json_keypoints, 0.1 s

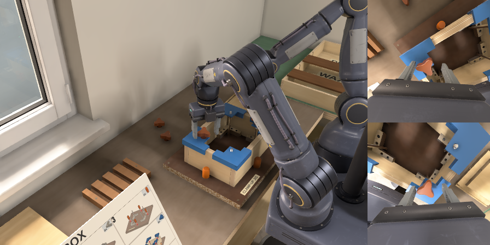R 344 -99 140, 0 0 -100, 63 -78 0, 68. L 450 86 139, 0 0 -100, -58 -81 0, 68. Base. Camera -67 907 908, 48 -64 -60, -80 -60 1
{"right": {"points": [344.1, -99.1, 259.9, 316.1, -64.6, 140.1, 371.0, -133.1, 139.8]}, "left": {"points": [450.9, 86.0, 258.8, 424.9, 50.2, 139.0, 475.9, 121.5, 138.7]}, "base": [0.0, 0.0, 0.000]}

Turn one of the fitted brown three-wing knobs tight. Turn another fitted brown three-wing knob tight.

{"right": {"points": [345.8, -96.9, 260.4, 304.5, -80.3, 140.6, 385.7, -113.6, 140.2]}, "left": {"points": [453.4, 84.6, 258.2, 447.5, 40.8, 138.3, 458.3, 127.8, 138.0]}}
